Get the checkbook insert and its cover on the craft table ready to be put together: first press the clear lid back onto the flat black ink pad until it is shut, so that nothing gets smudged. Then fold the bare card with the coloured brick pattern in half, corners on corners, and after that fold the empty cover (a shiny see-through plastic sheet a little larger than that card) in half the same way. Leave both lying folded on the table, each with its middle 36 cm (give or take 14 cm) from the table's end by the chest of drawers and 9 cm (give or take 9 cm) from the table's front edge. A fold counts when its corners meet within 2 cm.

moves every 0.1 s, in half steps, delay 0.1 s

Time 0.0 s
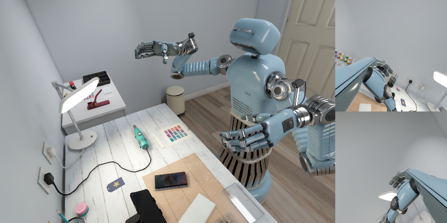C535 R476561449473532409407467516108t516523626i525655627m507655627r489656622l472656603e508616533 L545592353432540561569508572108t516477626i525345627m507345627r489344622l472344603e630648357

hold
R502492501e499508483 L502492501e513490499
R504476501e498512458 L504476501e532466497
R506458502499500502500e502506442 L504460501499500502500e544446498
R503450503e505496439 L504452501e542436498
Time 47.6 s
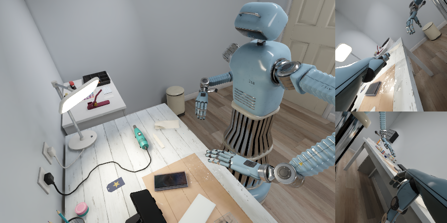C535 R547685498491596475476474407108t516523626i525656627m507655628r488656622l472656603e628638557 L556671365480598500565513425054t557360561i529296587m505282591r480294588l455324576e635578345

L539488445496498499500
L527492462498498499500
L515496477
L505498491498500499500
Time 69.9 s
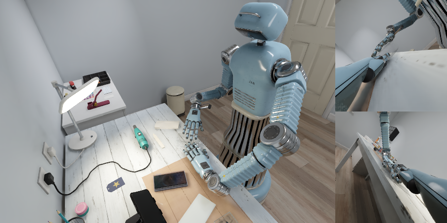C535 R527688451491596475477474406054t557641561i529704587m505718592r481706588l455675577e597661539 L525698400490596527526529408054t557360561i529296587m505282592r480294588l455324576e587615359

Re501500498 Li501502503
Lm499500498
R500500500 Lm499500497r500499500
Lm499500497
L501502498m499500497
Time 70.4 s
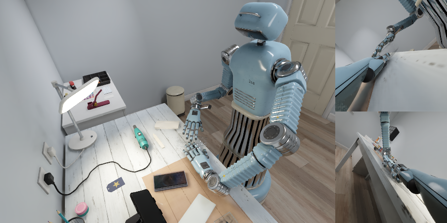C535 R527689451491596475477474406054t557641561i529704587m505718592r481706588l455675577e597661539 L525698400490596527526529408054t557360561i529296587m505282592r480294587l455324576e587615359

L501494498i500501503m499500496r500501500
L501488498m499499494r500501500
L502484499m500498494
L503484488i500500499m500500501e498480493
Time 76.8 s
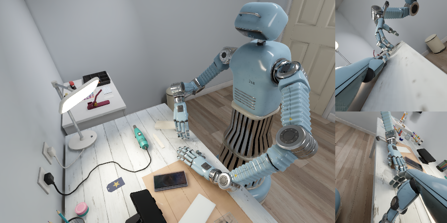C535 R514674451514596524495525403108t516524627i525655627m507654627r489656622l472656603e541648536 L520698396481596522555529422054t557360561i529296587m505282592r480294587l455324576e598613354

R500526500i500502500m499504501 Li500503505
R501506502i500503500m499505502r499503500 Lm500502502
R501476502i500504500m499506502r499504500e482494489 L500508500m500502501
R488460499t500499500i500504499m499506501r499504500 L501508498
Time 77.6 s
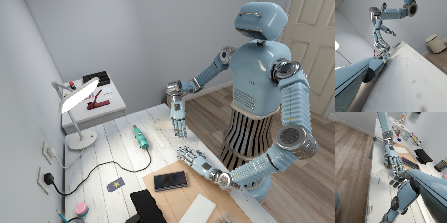C535 R508670452515596524495525403108t516523626i525657627m506658628r488658623l472656603e538645534 L520698396480595522555530422053t557360561i529297588m505283594r480294587l455324576e598614353

R483542501m500498500 L502508499495500495500m500500494
R496546499m500498500 Li500502503
R500536500 Lm501501499
R501522504 Lm500500503
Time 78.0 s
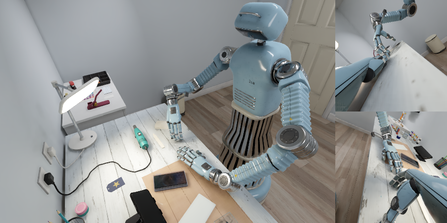C535 R503676451515596523495524403108t516523626i525655627m507654626r489655623l472656603e538646533 L520698396481596522556529422054t557360561i529296587m504283589r480294587l455324576e598613354

R500500506m499502502 Lm500500503
R498478506 Li501503505m500501504
R493460502i500500501m499501502 Lm500501503
R493460502 Lm499500503
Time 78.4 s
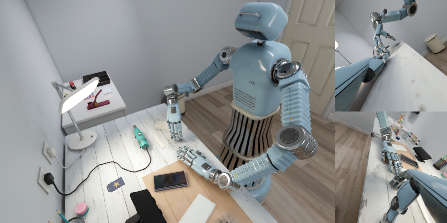C535 R503675452515596523495524403108t516523626i525655627m507655627r489656622l472656603e538646534 L520698396482596522556529422054t557360561i529295586m505282590r480294587l455324576e598613353

R498480499
R500494500m500499500 Li500503506
R500500500m500499499 Lm499500500
Lm499500499
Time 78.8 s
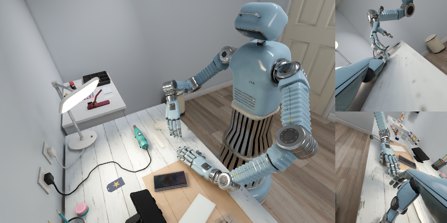C535 R502670452515596524495525403108t516523626i525655628m506656628r488656623l472656603e535643533 L520698396481596522556529422055t557360561i529295586m505281591r480294587l455324576e598613353

hold
R483500501 L500506500m500499498
R449500502 Lm500499498
R443512502 Lm500499497
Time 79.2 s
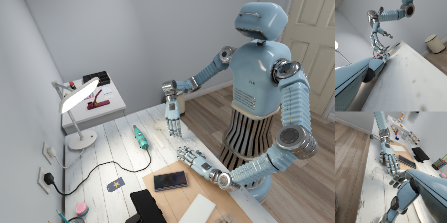C535 R501670452515596525495525403108t516523626i525655628m506655627r488656623l472656603e534643533 L520698396481596522555529422054t557360561i529296587m504282592r480294587l455324576e598613353

R466532503 Lm500499496
R489544501 Lm500499495
R498546501 Lm500499495
R500536500i500500499 Lm500499495
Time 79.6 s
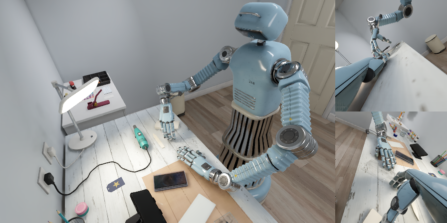C535 R493675453515596524495525403108t516523626i525655628m506655627r488656623l472656603e532642530 L520698396481596522555529422054t557360561i529296587m504282592r480294587l455324576e598613354

R501526504m500502501 Lm500498492
R500504506e501504496 Lm500497490
R501474504m499504503 Lm501497491
R512458501i499501500 Li500504505m501501503
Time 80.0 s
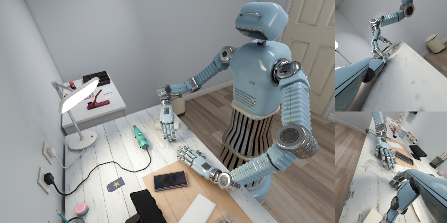C535 R493676452514597521495522403108t516523626i525655627m507654626r489656622l472656603e534643531 L520698396481596522556529422055t557360561i529295587m504280587r480294587l455324576e598614354

R535464500 Lm500502506
R563482497 Lm500503508
R587494494i500499500m500499499 Lm500502504
R600498493 Li499504506
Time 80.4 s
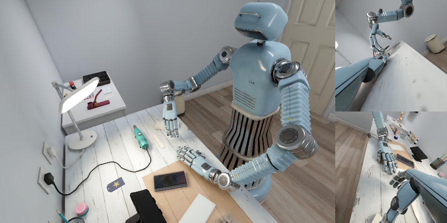C535 R500670452515596524494525403108t516523626i524656627m506657628r488656623l472656603e534643532 L520698397482596522556529422055t557360561i529296586m505281589r480294587l455324576e598613354

R604500494m500499499 Li499504507
R585508495 Lm500501502
R551524498
R523538498
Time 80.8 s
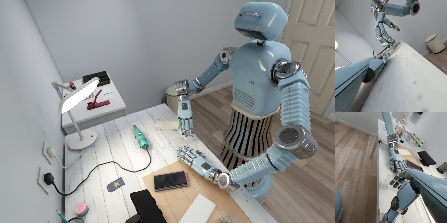C535 R521670451514596524494525403108t516523626i524655627m506656627r488656623l472656603e543648536 L520698397482596522556529422054t557360561i529296586m504282590r480294587l455324576e598613354

R508546500e529516502 Lm500501502
R502540501
R501530502 Lm500501502
R501514504i500501501m500503502 Li500503506
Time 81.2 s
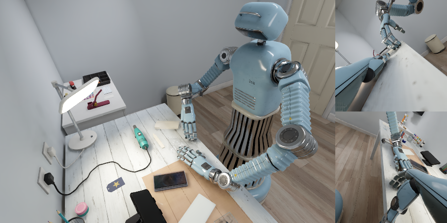C535 R524676450514597522494523403108t516523626i524655627m506653626r488655623l472656603e548651537 L520698397481596522555529422054t557360561i529296587m504282591r480294587l455324576e598613354

R501484504m500504502r500502499
R499464502i501500501m500504502 Li501503506
R500458500m501503501
R500470500
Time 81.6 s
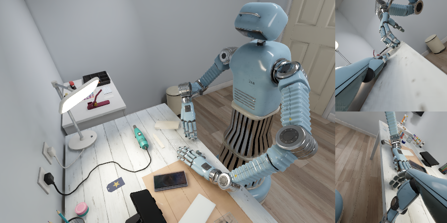C535 R524673451515596523494524403108t516523626i525656628m506656627r488656622l472656603e546650537 L520698396481596522555529422055t557360561i529296587m505282591r480294587l455324576e598614354

Rm500499500 Lm500502502
R498496499i499500499r500499500
Li500504506
Lm500501502
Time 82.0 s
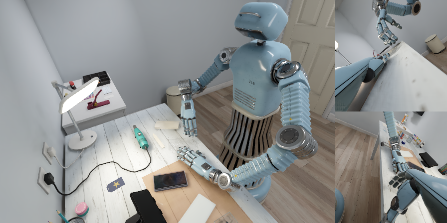C535 R524669451515596524495525403108t516523626i525655628m507656628r488656622l472656603e544649536 L520698396481596522556529422054t557360561i529296587m505282591r480294587l455324576e598613354

R496504505500496500500
R490510514500490500500
R489522516500490500500
R493538509500494500500
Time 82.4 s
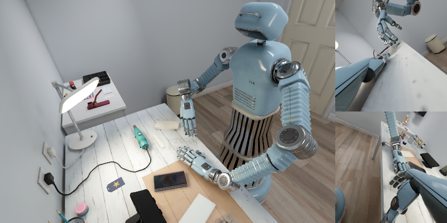C535 R523670452514596525498526403108t516523626i524655627m507656628r488656622l472656603e543648537 L520698396481596522555529422054t557360561i529296587m505283592r480294587l455324576e598613354

R499544504
R499540502m500500499
R501530502
R501520502r500502500 Li500503505m500500502
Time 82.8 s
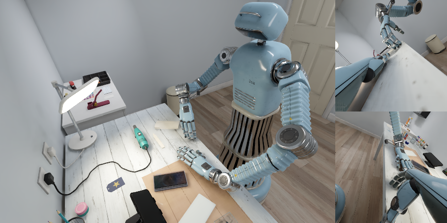C535 R522676453513596523501523403108t516523626i524655627m507653626r489655622l472656603e546649539 L520698397481596522556529422054t557360561i529296588m505283592r480294587l455324576e598613354

R501498504m499503502
R499472504i501500501m498504503e479492488 Li500503505
R483460501e468488482 Lm500500499
R457472498m499502501 Lm500499498
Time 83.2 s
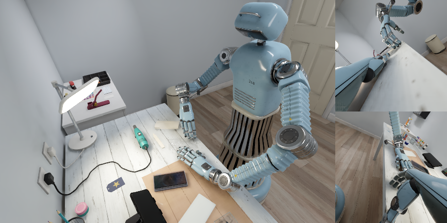C535 R522674453513596524501524403108t516523626i525656627m507656627r489656622l472656603e546649539 L520698396481596522556529422055t557360561i529296587m505282592r480294587l455324576e598614354

R448496500m500499500 Lm500499497
R456514500i499500499
R475528499m501498499r500499500 Lm500499496
R492540500 Lm500499497
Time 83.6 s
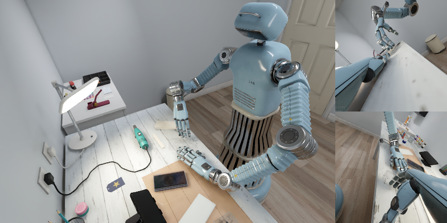C535 R513672453514596525501525403108t516523626i525655628m506656628r489657622l472656603e540646536 L520698396481596522556529422054t557360561i529296587m505282592r480294587l455324576e598613353

R498538499 Lm500499496
R499532504 Lm499499496
R501518504i500501500m499503502r499501500 Lm500499495
R501492504r499502500 Li500503504m500499493
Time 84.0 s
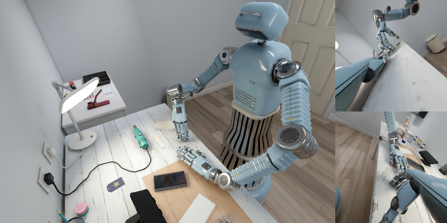C535 R512677452513597522501522402108t516523626i525654627m508652625r489654622l472656603e542648536 L520698397481596522556529422054t557360561i529296588m504282592r480294587l455324576e598613354

R495474505m498504502r499502500 Lm500498491
R483466501m499503501 Li500503505m500498491
R465472500 Lm500501502
R444488499m500499500
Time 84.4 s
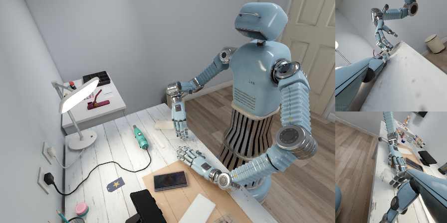C535 R510672453513596525501525403108t516523626i525656627m506657628r488657622l472656603e539646536 L520698396481596522556529422055t557360561i529296586m504280584r480294587l455324576e598614354

R446510499m501498499
R471534500r500499500 Lm500501505
R494544500 Li500504507m500501503
R502540501 Lm500501502
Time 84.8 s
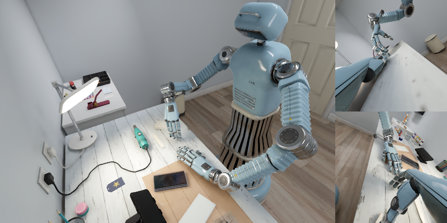C535 R501674453514596525501526403108t516523626i525656627m507655627r488656622l472656603e534643533 L520698396482596522556529422055t557360561i529295586m504282590r480294587l455324576e598613353

R501528502
R503518505m499502502 Lm501500501
R501498504e497500495
R501470504m498503503
